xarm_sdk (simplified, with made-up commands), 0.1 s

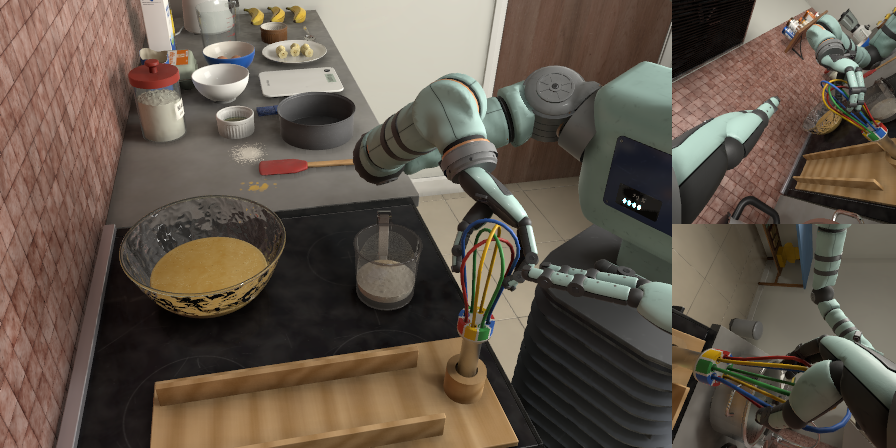R 481 -32 218, 65 29 -71, -39 92 3, 48, tips 12 9 104, 17 71 106, 3 68 105. L 544 140 282, 14 -45 -88, -27 84 -47, 25, tips 47 -87 63, 22 -118 84, 3 -130 85. Base. Camera 927 267 657, -49 -64 -59, -79 61 0
right.set_servo_cartesian([481.1, -31.8, 218.3, 177.8, 45.0, -158.8])
right.set_gripper_position(505)
right.move_thumb(12.1, 9.1, 104.4)
right.move_index(17.5, 71.1, 105.5)
right.move_middle(3.4, 68.2, 105.0)
left.set_servo_cartesian([544.0, 139.8, 282.1, -151.8, -0.1, -162.2])
left.set_gripper_position(260)
left.move_thumb(47.1, -86.9, 62.9)
left.move_index(21.8, -118.4, 84.2)
left.move_middle(3.2, -129.7, 85.0)
base.move(0.0, 0.0, 0.0)

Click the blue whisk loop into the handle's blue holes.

right.set_servo_cartesian([481.0, -31.8, 218.4, 177.8, 45.0, -158.8])
right.set_gripper_position(543)
right.move_thumb(12.1, 7.1, 104.4)
right.move_index(17.5, 73.1, 105.5)
right.move_middle(3.4, 71.2, 105.0)
left.set_servo_cartesian([544.0, 139.7, 282.1, -151.8, -0.1, -162.2])
left.set_gripper_position(262)
left.move_thumb(47.7, -87.1, 62.8)
left.move_index(22.8, -120.1, 81.7)
left.move_middle(3.2, -130.9, 84.1)
base.move(0.1, 0.0, 0.0)
